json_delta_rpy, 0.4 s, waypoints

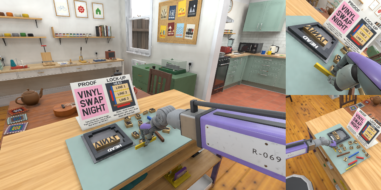R 661 117 58, 0 0 -100, 99 17 0, 0, tips 16 43 122, 16 60 122, 6 35 80, -8 28 67, -16 31 59. Base. Camera 144 388 550, 83 -40 -38, -43 -90 1

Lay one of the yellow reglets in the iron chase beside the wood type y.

{"arm": {"position": {"x": 71.2, "y": 79.2, "z": 17.2}, "rotation": {"roll": 0.1, "pitch": 0.0, "yaw": 0.0}, "thumb": {"thumb_x": -0.1, "thumb_y": 7.9, "thumb_z": -3.2}, "index": {"index_x": 0.7, "index_y": -5.0, "index_z": -1.0}, "middle": {"middle_x": 0.6, "middle_y": -1.0, "middle_z": -4.2}, "ring": {"ring_x": 0.0, "ring_y": 1.0, "ring_z": -1.9}, "little": {"little_x": 0.7, "little_y": 0.1, "little_z": 0.9}}}
